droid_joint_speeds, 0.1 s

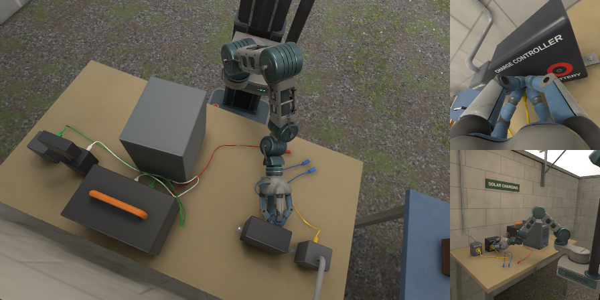R joints 9 -50 43 113 27 -40 -156, 739 259 63, 88 31 -37, -33 -15 -93, 4, tips 0 -8 159, 10 0 159, 0 15 156, -15 0 157. Torso joints 540. Base. Camera 937 54 922, -43 -4 -90, -27 96 9

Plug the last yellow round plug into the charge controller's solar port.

[0.01, -0.01, -0.04, 0.03, 0.00, 0.01, 0.00, 0.96, 0.000, -0.091, 0.017, 0.091, 0.000, 0.026, 0.000, 0.037, 0.016, -0.030, 0.000, 0.010, 0.000, 0.000, 0.000, 0.00]
